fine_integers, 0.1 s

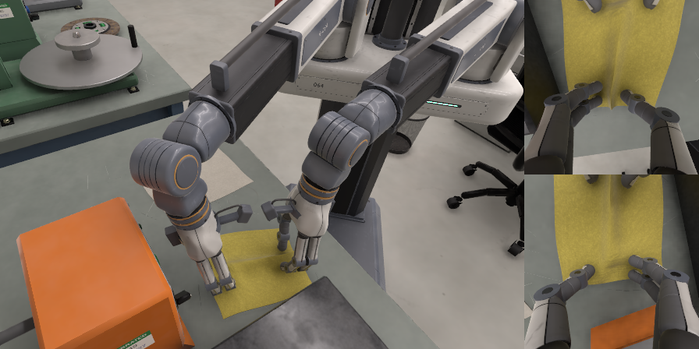R 605 -282 879, -5 23 -97, 89 45 6, 47, tips 0 -33 145, 12 32 147, -12 32 147. L 552 -171 879, 17 -16 -97, -87 -48 -7, 25, tips 0 21 145, 12 -21 147, -12 -21 147. Camera 900 -182 1414, -70 -9 -70, -19 98 6
60475,-28203,87888,-15415,-25301,-2590,4719,0,-3265,14511,1151,3163,14660,-1152,3164,14652,55187,-17081,87892,26337,-15711,3567,2490,0,2122,14530,1151,-2085,14685,-1152,-2072,14667

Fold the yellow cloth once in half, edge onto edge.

60498,-28169,87623,-15397,-25328,-2666,2459,0,-2140,14514,1151,1913,14661,-1151,1915,14654,55226,-16992,87712,26374,-15735,3552,2702,0,2321,14530,1152,-2062,14698,-1152,-2142,14711
